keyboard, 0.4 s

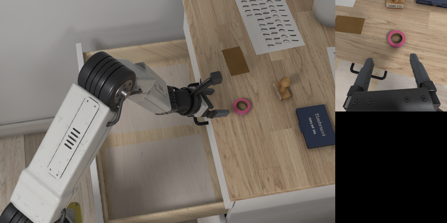R 144 1196 652, 72 61 32, 46 -9 -88, 65. Camera 1517, 1 89 46, 100 -1 0

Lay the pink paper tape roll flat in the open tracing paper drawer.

> d27 f2 s1 i4 e2 j1 z3
